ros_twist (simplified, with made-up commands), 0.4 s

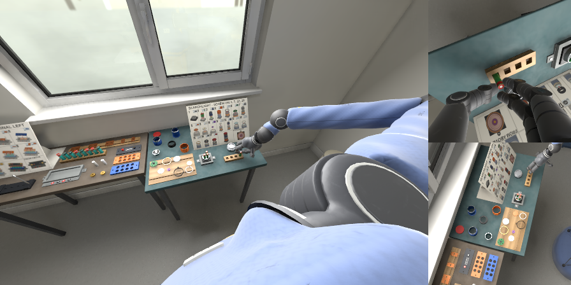R 509 -538 60, 45 1 -89, 63 71 32, 1, tips 0 -13 176, 15 15 179, -15 6 176. Head -35 46. Camera 118 -55 763, 57 -39 -72, -57 -82 0

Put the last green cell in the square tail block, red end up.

twist: {linear: {x: 0.002, y: 0.002, z: 0.033}, angular: {x: 0.00, y: 0.00, z: 0.01}}
gripper: {position: 0.000}
thumb: {thumb_x: 0.000, thumb_y: 0.000, thumb_z: 0.000}
index: {index_x: 0.000, index_y: 0.000, index_z: 0.000}
middle: {middle_x: 0.000, middle_y: 0.000, middle_z: 0.000}
head: {pan: 0.00, tilt: 0.00}
